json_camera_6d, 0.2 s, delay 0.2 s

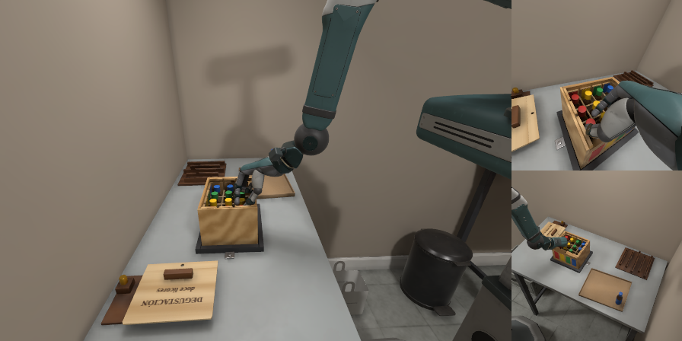R -37 82 623, -37 93 7, -65 -31 69, 11, tips 15 28 124, 15 62 126, 7 44 68. Base. Camera 1254, -1 -91 -42
{"arm": {"position": [-0.037, 0.082, 0.623], "rotation": [-0.660, -0.208, -0.722, -0.654, -0.313, 0.689], "gripper": 0.011, "thumb": [0.015, 0.028, 0.124], "index": [0.015, 0.062, 0.126], "middle": [0.007, 0.044, 0.068]}, "base": [0.000, 0.000, 0.000]}

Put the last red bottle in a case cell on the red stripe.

{"arm": {"position": [-0.036, 0.075, 0.619], "rotation": [-0.660, -0.207, -0.722, -0.655, -0.312, 0.688], "gripper": 0.016, "thumb": [0.015, 0.024, 0.124], "index": [0.015, 0.066, 0.126], "middle": [0.006, 0.044, 0.068]}, "base": [0.000, 0.000, 0.000]}
